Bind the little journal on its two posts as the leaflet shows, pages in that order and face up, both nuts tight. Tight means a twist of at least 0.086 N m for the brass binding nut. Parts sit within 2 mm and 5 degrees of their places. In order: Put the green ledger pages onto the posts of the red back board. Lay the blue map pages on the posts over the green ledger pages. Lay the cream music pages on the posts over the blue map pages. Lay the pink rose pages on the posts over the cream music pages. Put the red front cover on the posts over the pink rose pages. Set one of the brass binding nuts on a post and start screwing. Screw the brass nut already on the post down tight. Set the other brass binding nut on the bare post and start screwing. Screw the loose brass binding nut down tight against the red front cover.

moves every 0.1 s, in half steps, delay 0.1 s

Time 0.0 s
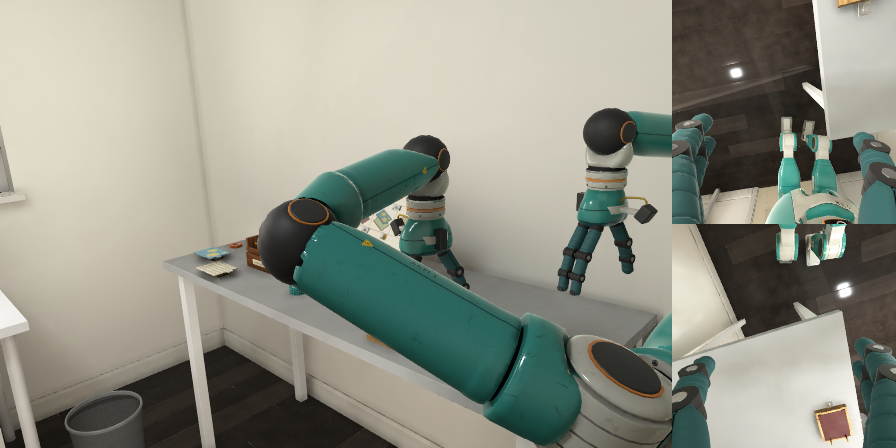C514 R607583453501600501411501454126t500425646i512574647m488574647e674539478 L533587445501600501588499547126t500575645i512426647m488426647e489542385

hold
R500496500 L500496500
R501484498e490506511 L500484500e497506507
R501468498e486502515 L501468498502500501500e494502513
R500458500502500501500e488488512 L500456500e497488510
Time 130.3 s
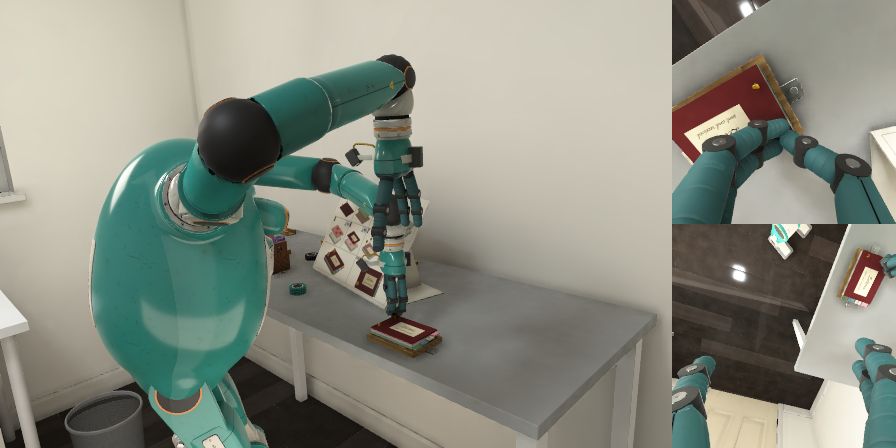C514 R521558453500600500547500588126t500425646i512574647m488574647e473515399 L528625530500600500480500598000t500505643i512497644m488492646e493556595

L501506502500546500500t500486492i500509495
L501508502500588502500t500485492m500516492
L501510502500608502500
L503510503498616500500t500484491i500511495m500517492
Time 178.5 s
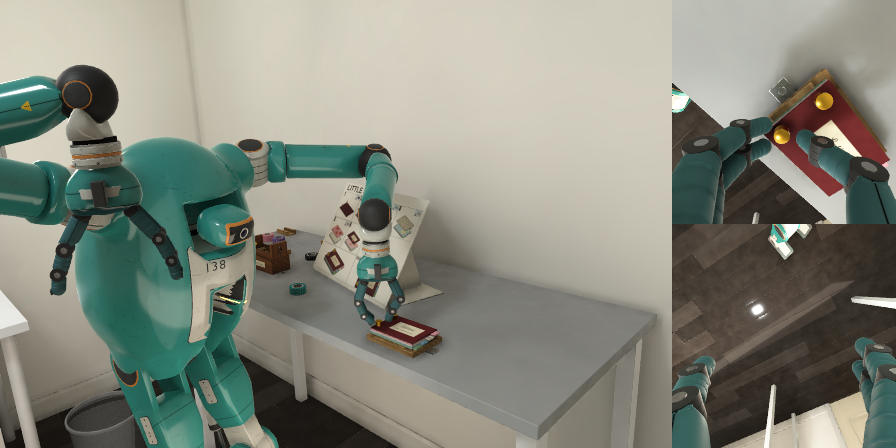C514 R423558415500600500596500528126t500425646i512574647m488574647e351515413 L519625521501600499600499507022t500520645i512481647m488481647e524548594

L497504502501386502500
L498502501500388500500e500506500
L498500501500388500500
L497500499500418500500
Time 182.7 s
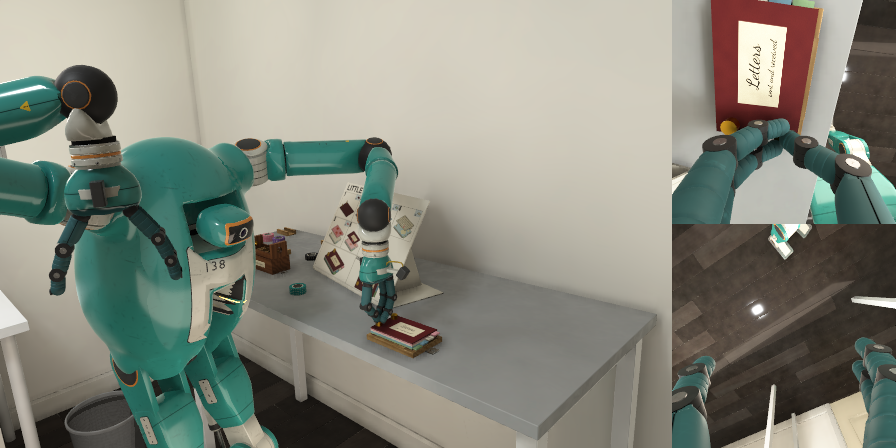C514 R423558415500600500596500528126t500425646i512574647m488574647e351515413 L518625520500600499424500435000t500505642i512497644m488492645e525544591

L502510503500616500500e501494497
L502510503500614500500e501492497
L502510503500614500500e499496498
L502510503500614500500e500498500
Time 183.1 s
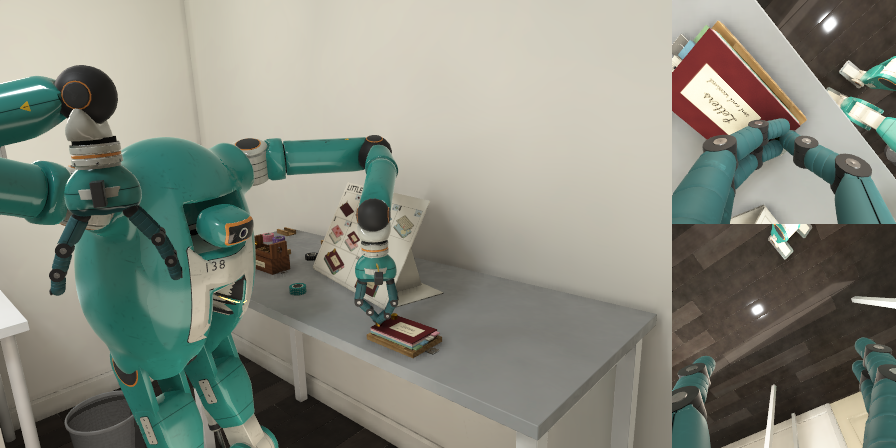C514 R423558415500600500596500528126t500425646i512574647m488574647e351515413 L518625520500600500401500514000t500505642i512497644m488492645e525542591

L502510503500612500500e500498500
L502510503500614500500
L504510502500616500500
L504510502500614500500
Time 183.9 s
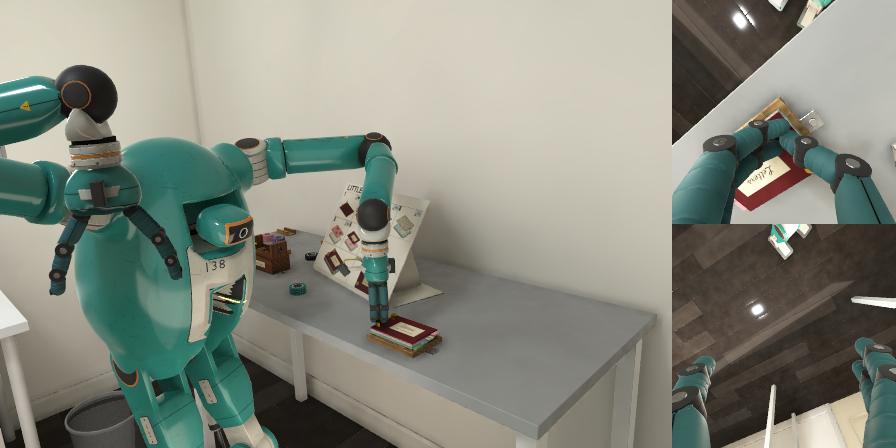C514 R423558415500600500596500528126t500425646i512574647m488574647e351515413 L518625521501600499500501600000t500505642i512497644m488492645e525541591

hold
L501508502t500487493i500509495m500513494
L501504502t500499498i500499499m500503498
L501502502t500512502i500488501m500492500
Lt500516503i500484502m500489501
L503498501t500518504i500482503m500488502
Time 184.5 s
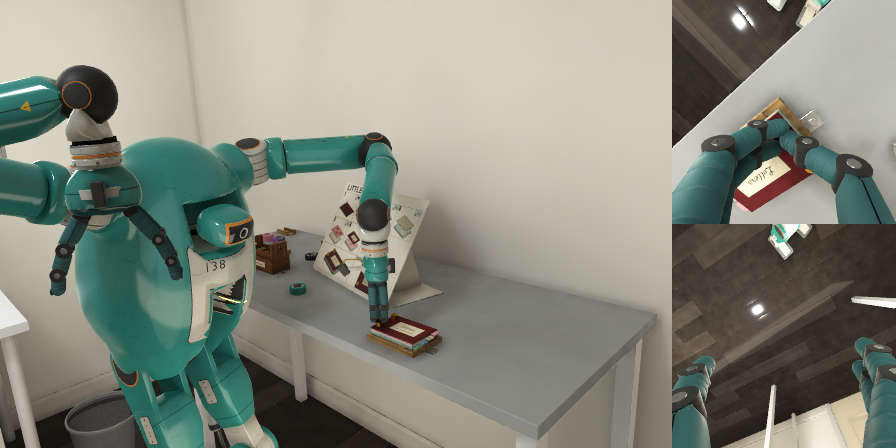C514 R423558415500600500596500528126t500425646i512574647m488574647e351515413 L518625521501600499500501600000t500506642i512496644m488491645e525541591

L502498499t500509502i500487503m500491502
L499498498500470500500t500502501i500496501m500497501
L497502499500426500500t500499500i500501500m500501500e500498496
L497504499501398502500
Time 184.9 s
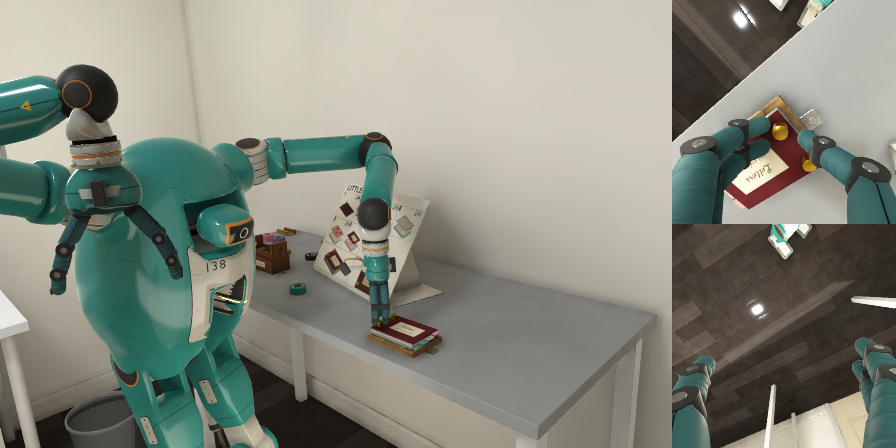C514 R423558415500600500596500528126t500425646i512574647m488574647e351515413 L519625521501600499492501600025t500521646i512479647m488479647e525541592

L498502497500388500500
L498500497500388500500
L499500498500386500500
L501502497500386500500e502502499
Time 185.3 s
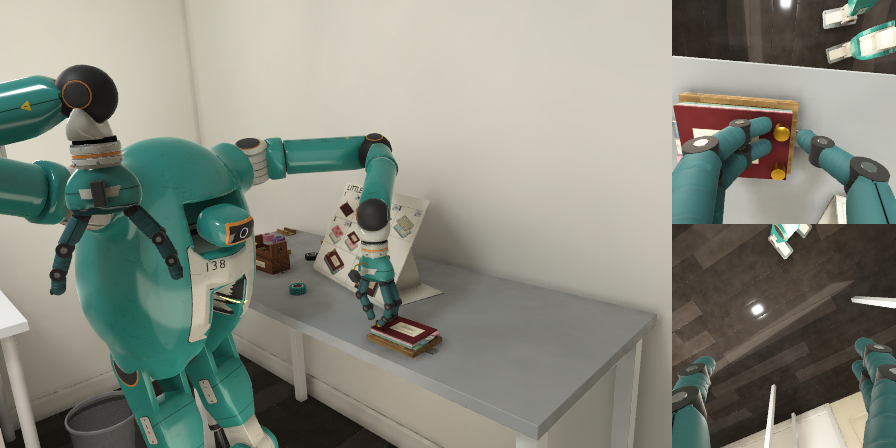C514 R423558415500600500596500528126t500425646i512574647m488574647e351515413 L518625521500600500423501564022t500520645i512481647m488481647e525542591

L501502497500388500500
L501500497500388500500
L502500499500388500500
L502502499500386500500
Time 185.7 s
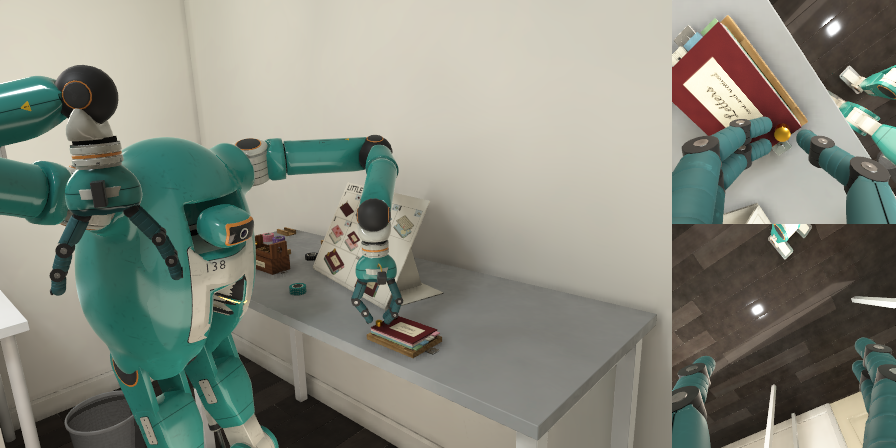C514 R423558415500600500596500528126t500425646i512574647m488574647e351515413 L518625520500600500401500485022t500520645i512481647m488481647e525543591

L503500498500386500500e500502500
L503500501500386500500
L503500501500388500500
L503502501500388500500
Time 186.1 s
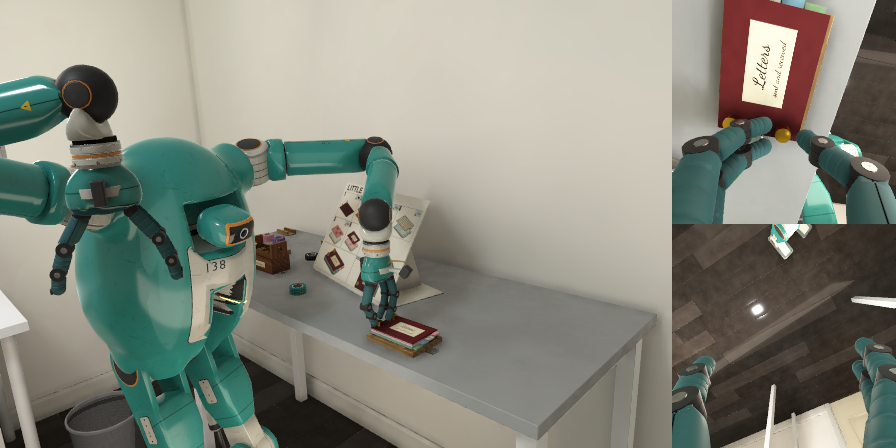C514 R423558415500600500596500528126t500425646i512574647m488574647e351515413 L519625520500600499446500416022t500520645i512481647m488481647e525544591

L503502501502386499500
L501500502500386500500e500500500
L501500502500388500500
L502500503500386500500
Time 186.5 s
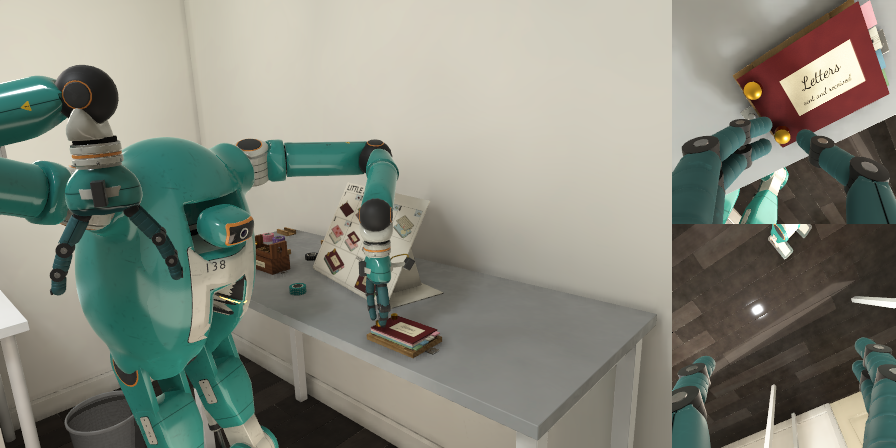C514 R423558415500600500596500528126t500425646i512574647m488574647e351515413 L519625520500600500526499404022t500520645i512481647m488481647e525545592

L500502504500388500500
L499502503500388500500
L498502501500388500500e498504501
L498502501500388500500
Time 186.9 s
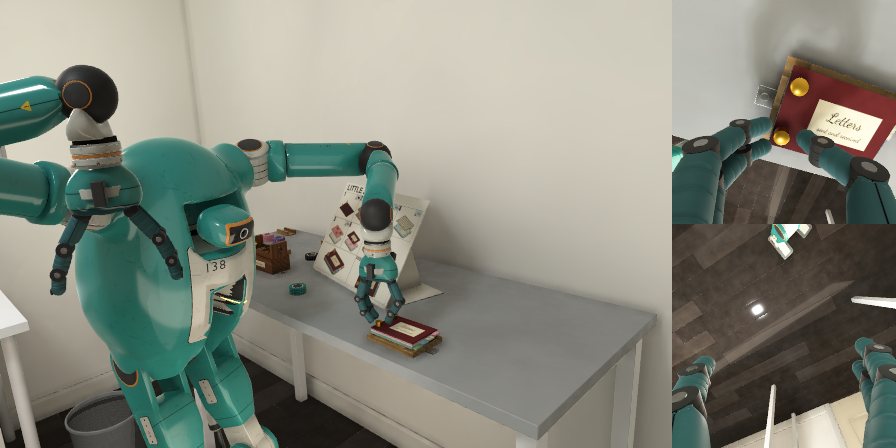C514 R423558415500600500596500528126t500425646i512574647m488574647e351515413 L520625521500600499590499456022t500520645i512481647m488481647e524547593

L499500503500386500500
L497502502500388500500
L497502502500388500500e501506502
L497502502500386500500
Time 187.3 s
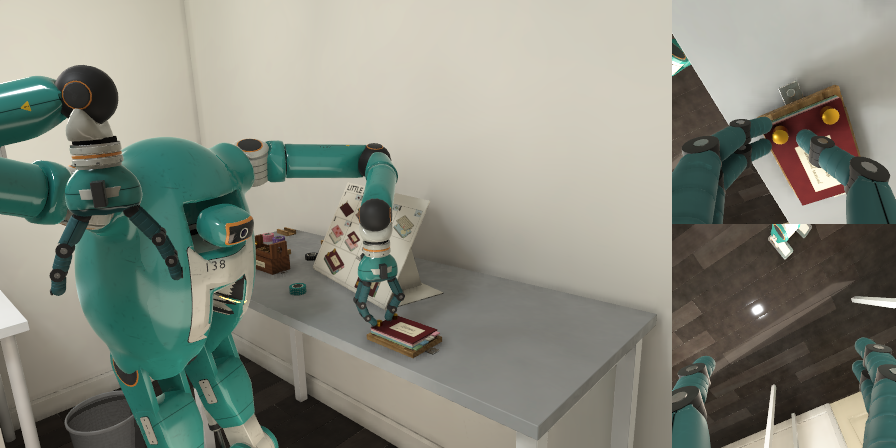C514 R423558415500600500596500528126t500425646i512574647m488574647e351515413 L519625521501600499593500537022t500520645i512481647m488481647e524548594

L497500499500386500500
L499500498500418500500
L500502500500462500500
hold
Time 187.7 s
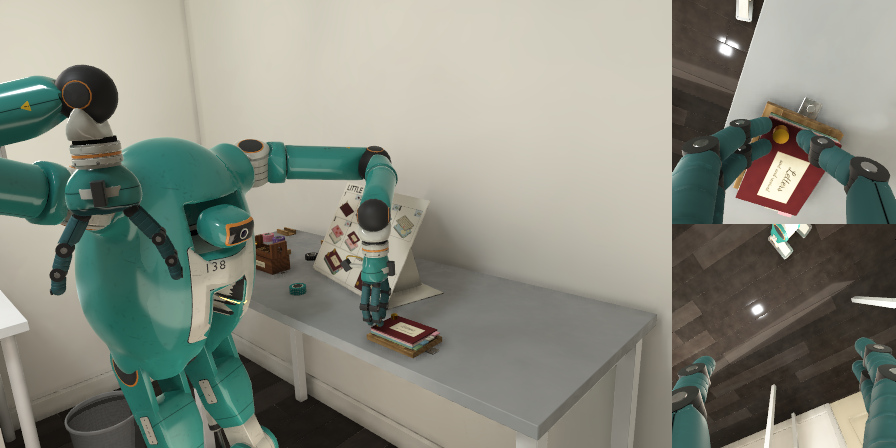C514 R423558415500600500596500528126t500425646i512574647m488574647e351515413 L519626521501600500541500591022t500520645i512481647m488481647e524550594

L500500500
Lt500499500i500501500m500501500
Lt500495500i500505500m500505500
hold
L499500498t500495500i500505500m500505500
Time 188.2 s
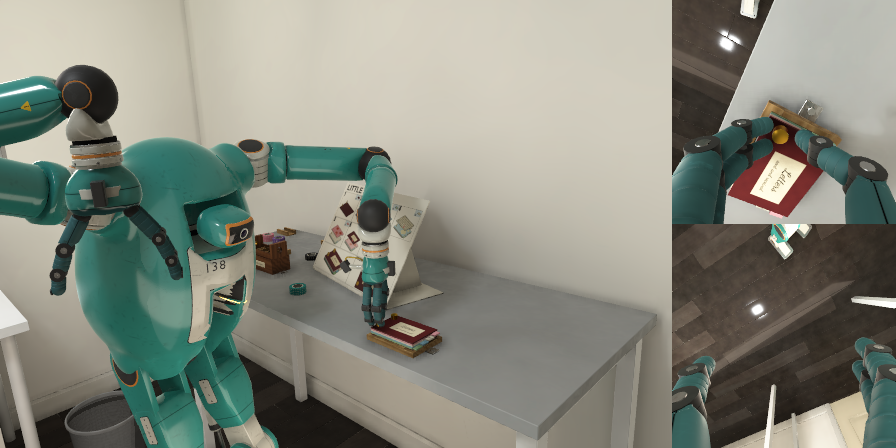C514 R423558415500600500596500528126t500425646i512574647m488574647e351515413 L519626521501600500538500593018t500518645i512483647m488483647e524550594

Lt500495500i500505500m500505500
L500500500t500495500i500505500m500505500
Lt500495500i500505500m500501500
Lt500501500i500505500
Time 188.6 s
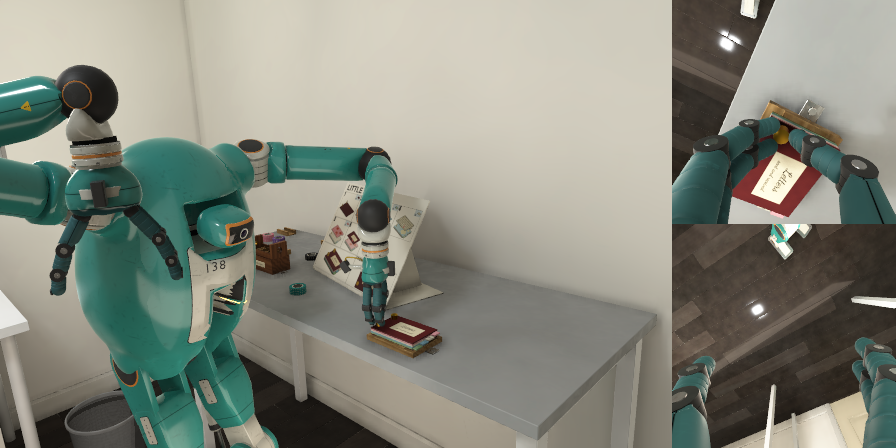C514 R423558415500600500596500528126t500425646i512574647m488574647e351515413 L518626521501600500538500593008t500513646i512489647m488487647e524550594

Lt500501500i500505500
Li500506499
Lt500489496i500507497m500509497
Lt500480491i500512494m500515494
Li500511494m500515494
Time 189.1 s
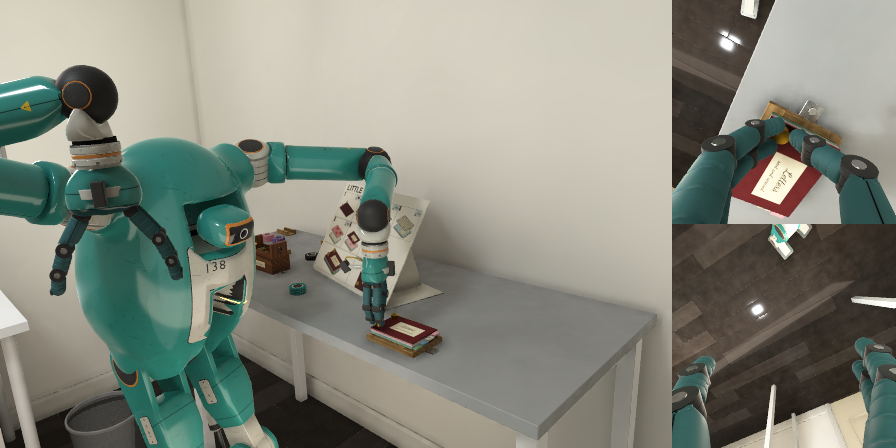C514 R423558415500600500596500528126t500425646i512574647m488574647e351515413 L518626521501600500538500593005t500513646i512493647m488487647e524550594

Lm500516493
Lm500512495
L500506500501528502500t500489494i500507496m500513494
L501506502501574502500t500488493e501492497
